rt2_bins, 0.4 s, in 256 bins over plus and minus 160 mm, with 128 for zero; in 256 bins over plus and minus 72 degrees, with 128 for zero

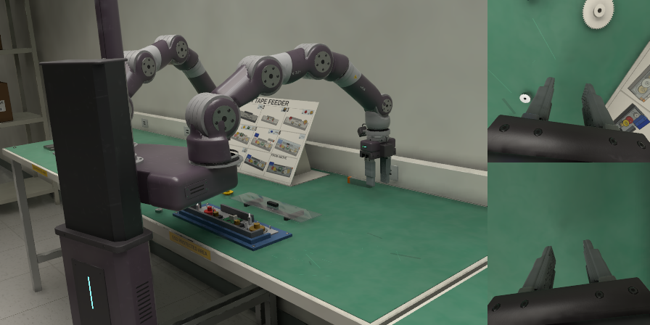R 560 -377 67, 0 1 -100, 92 -40 -1, 44. L 537 223 66, -1 0 -100, 100 -6 -1, 44. Base. Camera -875 -1026 527, 76 61 -24, 61 -79 -6

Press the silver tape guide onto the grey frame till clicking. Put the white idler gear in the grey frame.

0 128 129 128 128 128 128 135 128 129 128 128 128 128 136 184 139 144
